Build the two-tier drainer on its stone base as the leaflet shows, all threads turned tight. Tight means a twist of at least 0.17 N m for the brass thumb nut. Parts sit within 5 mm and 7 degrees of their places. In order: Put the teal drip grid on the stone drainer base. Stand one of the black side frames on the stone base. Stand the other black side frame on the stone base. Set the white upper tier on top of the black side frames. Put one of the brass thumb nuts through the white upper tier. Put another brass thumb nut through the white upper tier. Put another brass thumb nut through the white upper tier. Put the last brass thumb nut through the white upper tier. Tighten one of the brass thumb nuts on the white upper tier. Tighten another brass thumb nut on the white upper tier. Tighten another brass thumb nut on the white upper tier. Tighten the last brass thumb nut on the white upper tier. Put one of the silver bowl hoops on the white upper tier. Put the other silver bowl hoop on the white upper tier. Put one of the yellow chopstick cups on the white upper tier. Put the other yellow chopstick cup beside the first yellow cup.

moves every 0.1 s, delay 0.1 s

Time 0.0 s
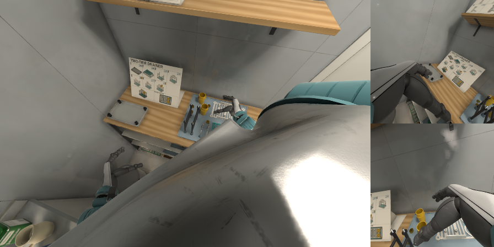C561 R551638362435557551555489583096t515488623i521606624m504606625e589592252 L441632285552550569582496442096t515512623i521394624m504394625e447599166 E464561

hold
B500499497
B500497489
B499493478
B498489467
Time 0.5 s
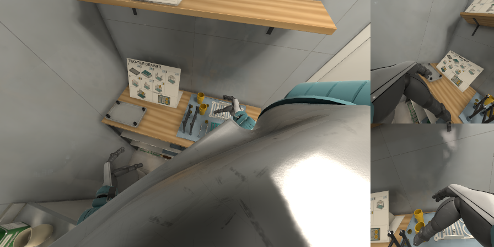C561 R551638362435557551555489583096t515488623i521606624m504606625e589592252 L441632285552550569582496442096t515512623i521394624m504394625e448599165 E464561

B498486457
B498484449
B497481441
B496479434
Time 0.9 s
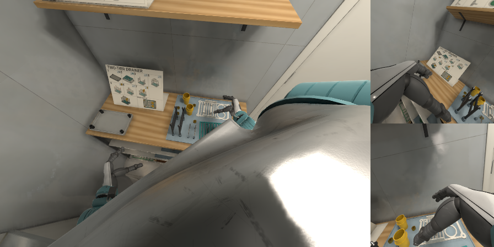C561 R551638362435557551555489583096t515488623i521606624m504606625e589592252 L441632285552550569582496442096t515512623i521394624m504394625e447599166 E464561

B496478428
B496477425
B495476423
B495475422
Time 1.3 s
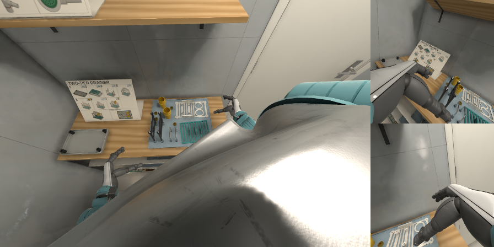C561 R551638362435557551555489583096t515488623i521606624m504606625e587592254 L441632285552550569582496442096t515512623i521394624m504394625e448599163 E464561

B495475423
B496477426
B496478430
B497480436
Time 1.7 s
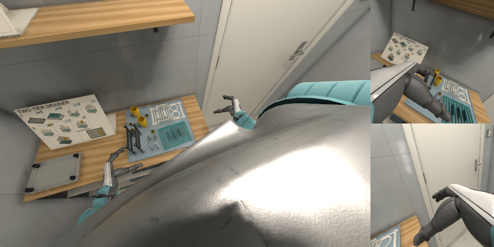C561 R551638361435557551555489583096t515488623i521606624m504606625e587592253 L441632284551550569582496442096t515512623i521394624m504394625e448599163 E464561

B497482443
B497485451
B498487460
B499490469
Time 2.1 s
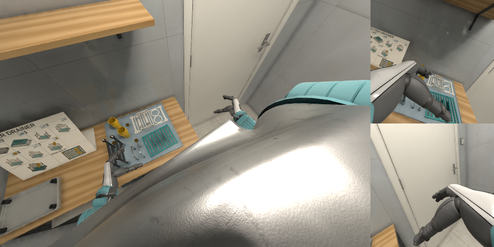C561 R551638361435557551555489583096t515488623i521606624m504606625e588592253 L441632284551550569582496442096t515512623i521394624m504394625e447599164 E464561

B499494480
B500498491
hold
hold
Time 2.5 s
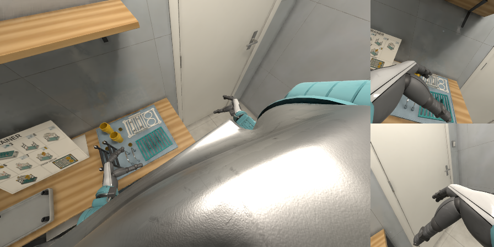C561 R551638362435557551555489583096t515488623i521606624m504606625e589592252 L441632284551550569582496442096t515512623i521394624m504394625e447599166 E464561

hold
hold
hold
hold
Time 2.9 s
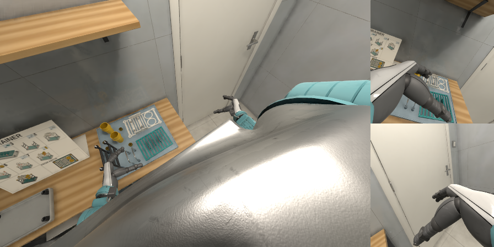C561 R551638362435557551555489583096t515488623i521606624m504606625e589592252 L441632285552550569582496442096t515512623i521394624m504394625e447599166 E464561

hold
hold
L500499502500501501500
L501499505500503502500
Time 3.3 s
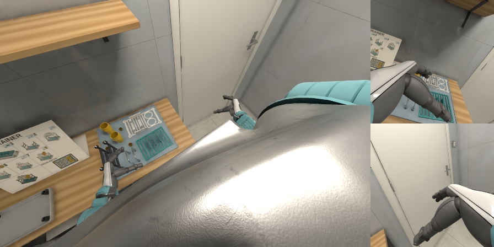C561 R551638362435557551555489583096t515488623i521606624m504606625e589592252 L441632285552550569581496442096t515512623i521394624m504394625e447599166 E464561

L501498509500505503500
L500497512500507504500e487504511
L500496514500508505500e485505513
L501495516500510507500e481505516
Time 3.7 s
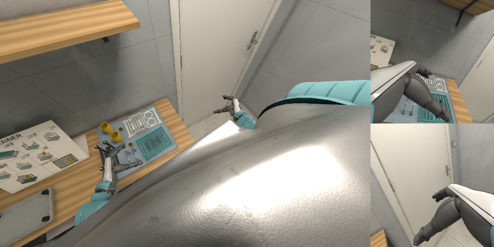C561 R551638362435557551555489583096t515488623i521606624m504606625e589592252 L442631288554553566578500437096t515512623i521394624m504394625e443600169 E464561

L501495517499512509500e476504518
L499494518499513510500e472502521
L498493518499515511500e469500523
L497492518499516513500e467497525
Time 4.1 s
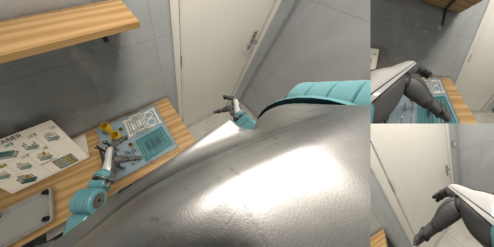C561 R551638362435557551555489583096t515488623i521606624m504606625e589592252 L442629296558561555563509423096t515512623i521394624m504394625e433601177 E464561

L495491518499517514500e465495527
L492490517499518516500e463491528
L489489515499520517500e461487528
L486487513498520518500e461482529
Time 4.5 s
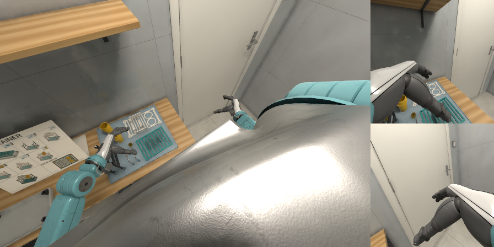C561 R551638362435557551555489583096t515488623i521606624m504606625e589592252 L439625302554574539538519410096t515512623i521394624m504394625e419599188 E464561

L482486511498520519500e461478528
L478484509498521520500
L474481506498521520500
L470477504498521520500e465466522
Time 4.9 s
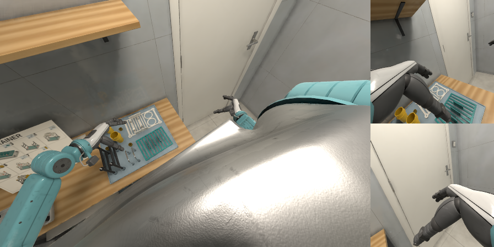C561 R551638362435557551555489583096t515488623i521606624m504606625e589592252 L430620306540589521503522403096t515512623i521394624m504394625e402591200 E464561

L467475501497520520500e467462520
L464471499497519519500e469459516
L463467497498519518500e473458513
L462464494498518517500e476456508
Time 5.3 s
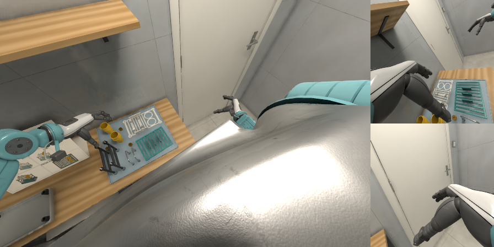C561 R551638362435557551555489583096t515488623i521606624m504606625e589592252 L417611306520597510473516405096t515512623i521394624m504394625e388575208 E464561

L463461491498517516500e479456505
L464458489499516514500e482456500
L466456488499516512500e486458498
L468455486500515511500e489460496
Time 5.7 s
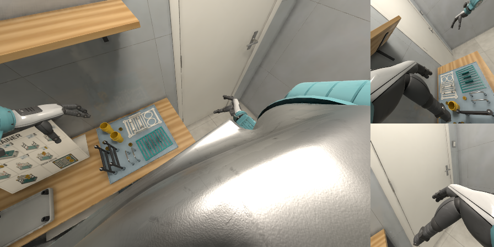C561 R551638362435557551555489583096t515488623i521606624m504606625e589592252 L399592301497600506445503417096t515512623i521394624m504394625e379556210 E464561

L472455485500514510500e492464494
L476456483501513508500e494466491
L479457483502512507500e496469490
L482460483502511506500e498473488
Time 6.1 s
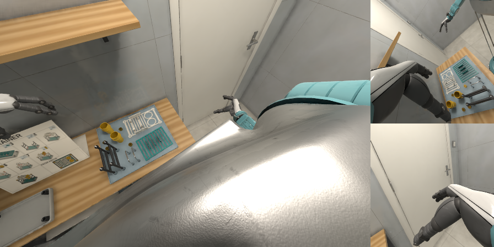C561 R551638362435557551555489583096t515488623i521606624m504606625e589592252 L387573295485598509429496429096t515512623i521394624m504394625e375540207 E464561

L485462483502510505500e498474490
L488466484503509504500e500478490
L491470485503509503500e501483489
L493472487503508502500e501485491
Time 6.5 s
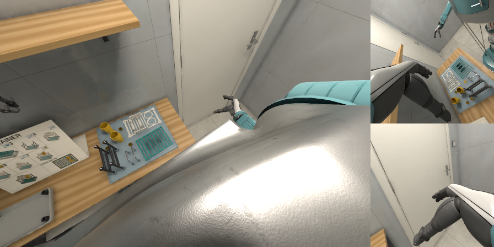C561 R551638362435557551555489583096t515488623i521606624m504606625e589592252 L381559289480597515421493439096t515512623i521394624m504394625e375529202 E464561

L494478489503506502500e501487493
L495482491502504501500e501491494
L497487493502504501500e501492495
L499491495
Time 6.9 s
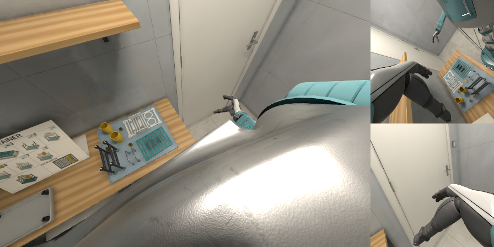C561 R551638362435557551555489583096t515488623i521606624m504606625e589592252 L378548284479595521415493447096t515512623i521394624m504394625e375524199 E464561

hold
hold
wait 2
R498499501
R493497505501499500500
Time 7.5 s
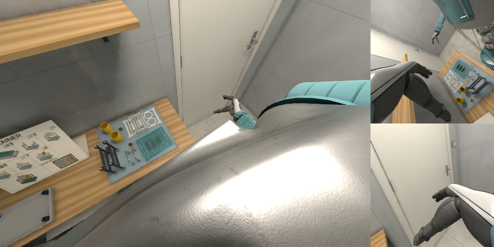C561 R551638362435557551555489583096t515488623i521606624m504606625e589592252 L378546283479595523415493449096t515512623i521394624m504394625e375523197 E464561

R485494512501498500500
R477490518502496500500
R470485523502495500500e496508525
R463480527503494500500e493510531
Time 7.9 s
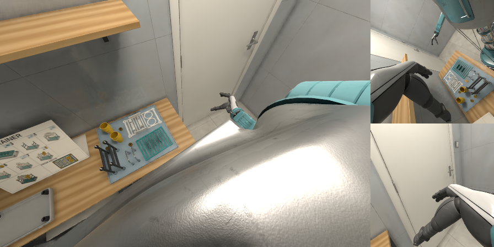C561 R545636366434556550552487584096t515488623i521606624m504606625e589594257 L378546283479595523415493448096t515512623i521394624m504394625e375523197 E464561

R456475530504492499500e493509538
R451470531504490498500e493507544 L499500500
R448464531504489496500e492504549
R447459530504488495500e491500553
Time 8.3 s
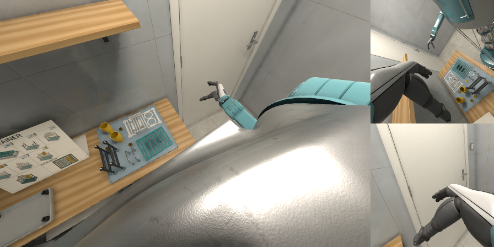C561 R527626378429554545543482589096t515488623i521606624m504606625e586598272 L378546283479595523415493448096t515512623i521394624m504394625e375523197 E464561

R447455527505487493500e490495555
R449452522506485490500e490490556
R453450518507485487500e491484556
R459449514507485485500e492477555
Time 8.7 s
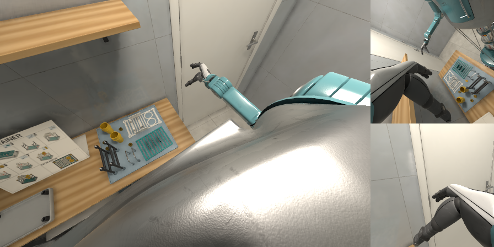C561 R504607389428559535522472593096t515488623i521606624m504606625e581596295 L378546283479595523415493448096t515512623i521394624m504394625e375523197 E464561

R466450510507485483500e494471552
R474452506508485482500e496467548
R482455503508486480500e498464543
R491458502508488479500
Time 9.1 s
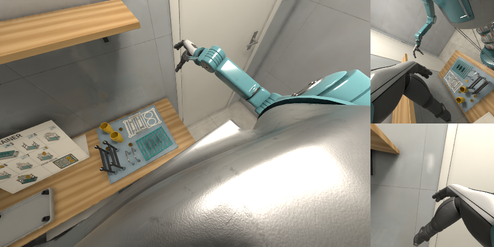C561 R489587394437573528494460591096t515488623i521606624m504606625e578585317 L378547283479595523415493449096t515512623i521394624m504394625e375523197 E464561

R499461501508489479500
R505465500507491479500
R511469499506492480500e506462520
R515473499505493481500e509464515
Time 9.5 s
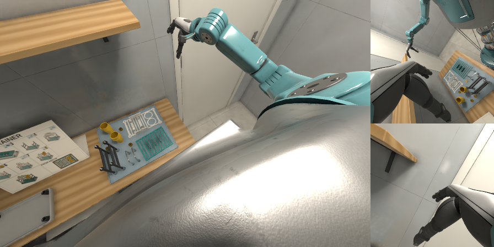C561 R489571394458586528466456583096t515488623i521606624m504606625e578569331 L378547283479595523415493448096t515512623i521394624m504394625e375523197 E464561

R517477498504495483500e508468511
R517480498503496485500e507474507
R516484498502497488500e508478504
R514487498501498490500e506483503
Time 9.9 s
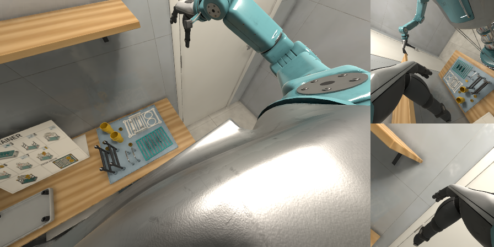C561 R496561393479593531449462577096t515488623i521606624m504606625e581556336 L378546283479595523415493448096t515512623i521394624m504394625e375523197 E464561

R511491499501498493500e503487502
R507494499501499495500
hold
hold
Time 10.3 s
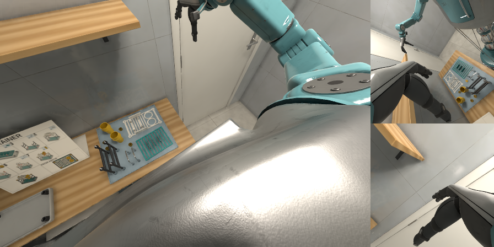C561 R502557393489594533443467575096t515488623i521606624m504606625e584550337 L378546283479595523415493448096t515512623i521394624m504394625e375523197 E464561

hold
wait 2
R500501500 L500501500
R500504500e500504500 L500504500e499508502
R500507500e499509500 L500507500e499515503
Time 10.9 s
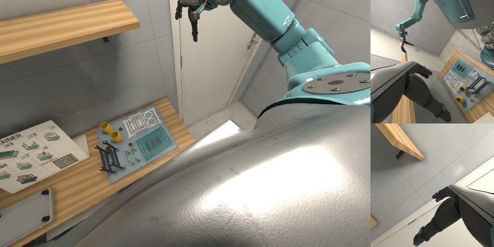C561 R502557393490594533443467575096t515488623i521606624m504606625e583550337 L378547283479595523415493448096t515512623i521394624m504394625e375523197 E464561

R500511501e498514501 L500511500e499519504
R500515501e498517501 L500514500e499522503
R500518500e499521501 L500518500e499525504
R500521500e499524501 L500521500e499528504
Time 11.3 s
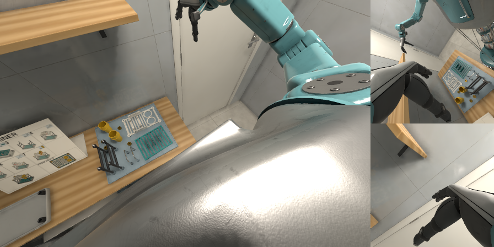C561 R502557393490594533443467575096t515488623i521606624m504606625e583550336 L378547282479595523415493448096t515512623i521394624m504394625e375525198 E464561

R500524500e499526501 L500525501e498530504
R500527500e500526500 L500527501e498531503
R500529500e500526500 L500528500e498531502
R500527500e500525500 L500526500e498530502
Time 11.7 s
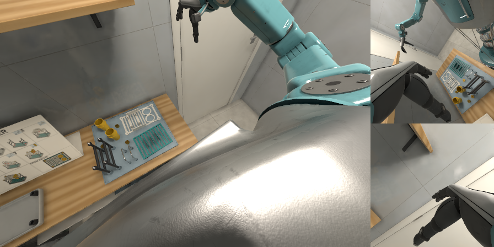C561 R503558392490594533443467575096t515488623i521606624m504606625e584550336 L379547282479595523415493449096t515512623i521394624m504394625e375528199 E464561

R500522500e499523501 L500523500e498527502
R500521500e499522501 L500522500e498525502
R500521500499500500500e499521502 L500520500e498523502
R500523500e500522501 L500522500e498525502
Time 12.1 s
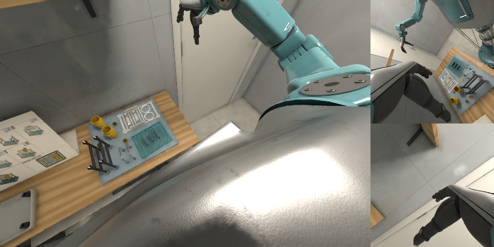C561 R503559391490594533443467575096t515488623i521606624m504606625e585551335 L380548281479595523415493448096t515512623i521394624m504394625e375531198 E464561

R500522501e500522501 L500522500e498525502
R500520501e500521501 L500521500e498524503
R500519500e500520502 L500519500e498522503
R500522500e500522502 L500521500e498524503
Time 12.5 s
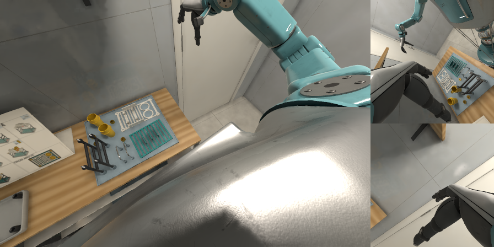C561 R504559390489594532443468575096t515488623i521606624m504606625e586552334 L381548279479595523414493449096t515512623i521394624m504394625e375532197 E464561

R500524500e500523502 L499524500e498526502
R500522500e500523502 L499523501e498526503
R500522500e500522502 L500523500e498526503
R500521500e500522502 L501521500e498525503
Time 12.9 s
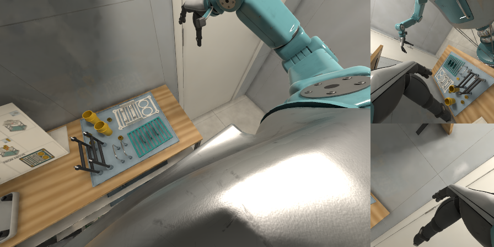C561 R506558388490594532443468575096t515488623i521606624m504606625e587552333 L382548278479595523415493448096t515512623i521394624m504394625e376533196 E464561

R500522500e500522502 L500522500e498524502
R500522500e500521502 L500521500e497524503
R500523500e501521502 L500522500e497525503
R500523500e500522502 L500523500e497525503
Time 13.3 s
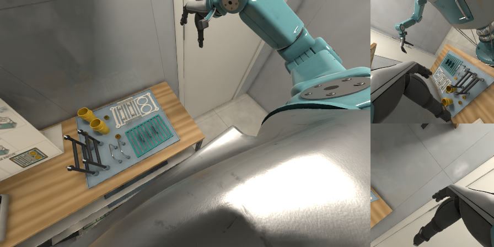C561 R507559386490594532443468575096t515488623i521606624m504606625e589551332 L383548276479595523415493449096t515512623i521394624m504394625e376535195 E464561

R499521500e500521503 L500522500e497524503
R500522500e501521502 L500522500e497525503
R500522500e501520502 L499522500e497525503
R500522500e501520502 L500522500e497524503
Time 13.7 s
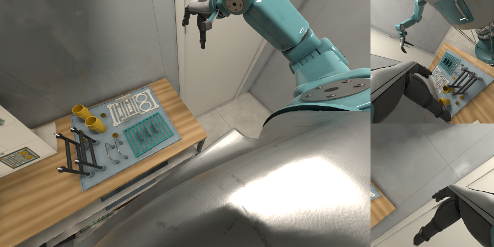C561 R509559383490594532443468575096t515488623i521606624m504606625e591551330 L385548273479595523415493449096t515512623i521394624m504394625e377536193 E464561

R500520500e501519503 L500521500e497524503
R500521500e501520503 L500521500e496525503
R500523501e501521502 L500523500e496526503
R500523500e502520502 L500523500e497526503
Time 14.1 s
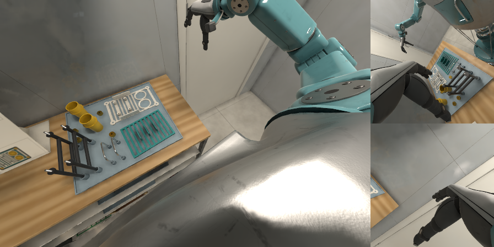C561 R511558380490594532443468575096t515488623i521606624m504606625e594550328 L387548270479595523415493448096t515512623i521394624m504394625e378537191 E464561

R500522500e502518502 L500521500e496525503
R500521500e502518502 L500521500e496525503
R500520500e502518502 L500521500e496525504
R500518499e502517502 L500518499e496524505
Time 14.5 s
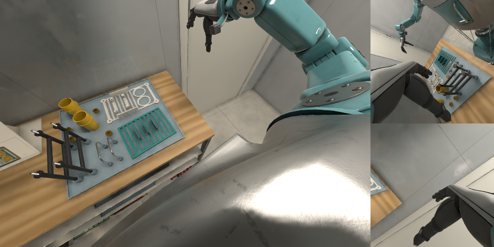C561 R513558377490594532443468575096t515488623i521606624m504606625e597548325 L390548267479595523415493449096t515512623i521394624m504394625e379538189 E464561

R501514499e501515503 L501514499e496522506
R501510500e501511502 L501511500e497517505
R500507500e501506501 L500507500e498511504
Re501502500 L500503499e499506502
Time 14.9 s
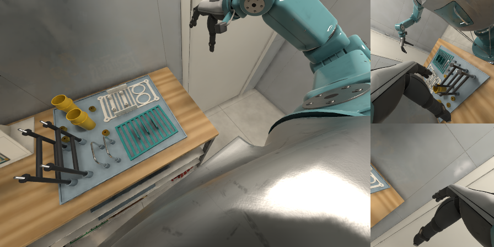C561 R516556374490594532443468575096t515488623i521606624m504606625e600547323 L392545264479595523415493448096t515512623i521394624m504394625e379540188 E464561

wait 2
R500501500
hold
Li501500500
Li502500500m501500500
Lm502500500
Li502500500
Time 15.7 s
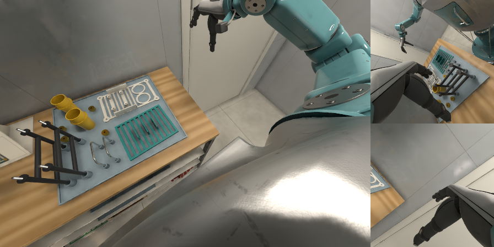C561 R516555374490594532443468575096t515488623i521606624m504606625e600547324 L392545263479595523415493449096t515512623i522395624m504394625e379541188 E464561

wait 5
Ri501500500
Ri502500500m501500500
Rm502500500
Ri502500500m502500500
hold
hold
hold
hold
E510495
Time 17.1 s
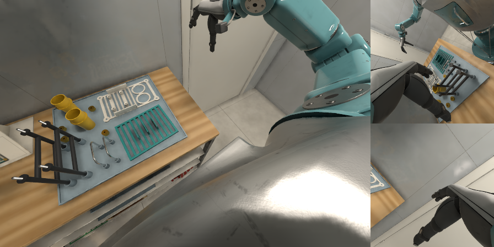C561 R516555374490594532443468575096t515488623i524605624m506606625e600547324 L392545263479595523415493449096t515512623i524395624m506394625e379541188 E464561

E533485
E564471
E597456
E624444
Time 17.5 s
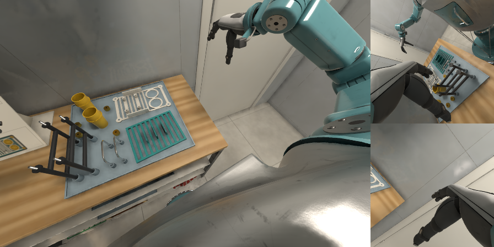C556 R539557368495594533456468584096t515488623i524605624m506606625e613548304 L398546280483595526407493463096t515512623i524395624m506394625e373542208 E474556

E641436
E648433
E642435
E626443
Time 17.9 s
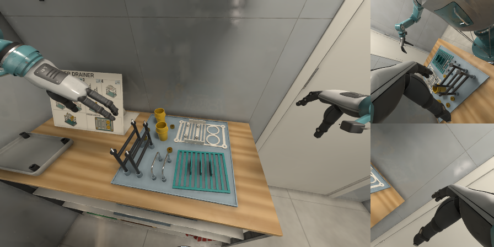C541 R608562318515594530512468594096t515488623i524605624m506606625e633553223 L442552325501595531403493523096t515512623i524395624m506394625e381547281 E508541

E600455
E565471
hold
hold
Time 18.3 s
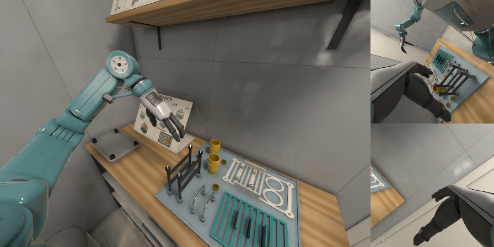C530 R634566265526594522549468581096t515488623i524605624m506606625e620557168 L486556339513595528420493560096t515512623i524395624m506394625e412551323 E532530

hold
hold
hold
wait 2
Le497495499
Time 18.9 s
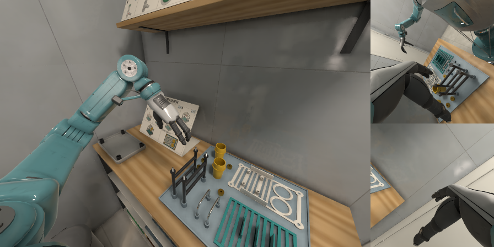C529 R635566261526594521551468580096t515488623i524605624m506606625e618558165 L489556339514595528422493562096t515512623i524395624m506394625e414552325 E534529

Le490486496
Le488481495
Le487482494
L500500500e489481494
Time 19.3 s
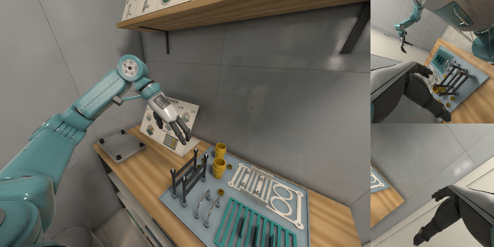C529 R635566261527594521551468580096t515488623i524605624m506606625e618558165 L489556339514595528422493562096t515512623i524395624m506394625e411547324 E534529

Le490484494
Le493485495
Le493486495
Le493487495
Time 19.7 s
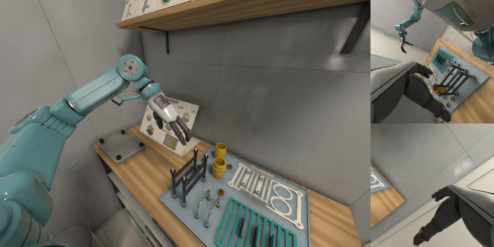C529 R635566261527594521551468580096t515488623i524605624m506606625e618558165 L489556339514595528422493562096t515512623i524395624m506394625e407540321 E534529

Le495487496
Le496488496
Re500498499 Le496488496
Re500500500 Le497487496
